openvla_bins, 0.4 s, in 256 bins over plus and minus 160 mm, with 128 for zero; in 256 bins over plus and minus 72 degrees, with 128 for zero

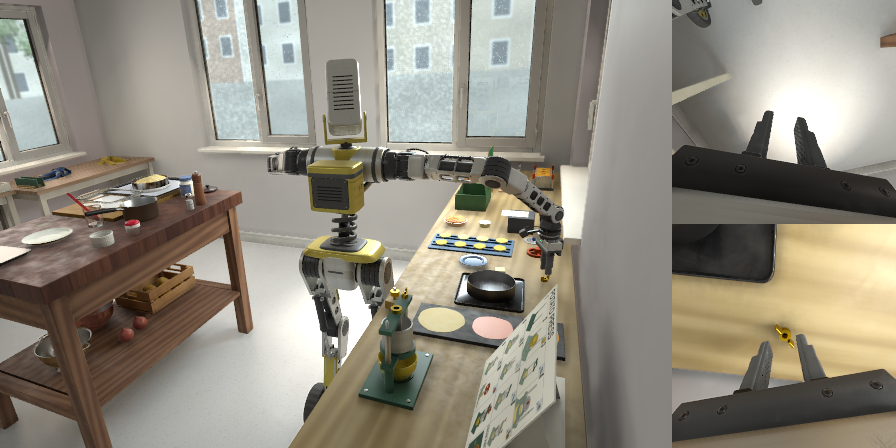R 746 159 1624, 7 94 34, 5 -35 94, 32. L 23 -89 2209, 7 94 35, -57 -25 78, 28. Base. Camera 807, -6 -94 -35

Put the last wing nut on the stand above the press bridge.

130 149 136 128 127 129 73 128 128 128 128 128 128 64 128 128 128
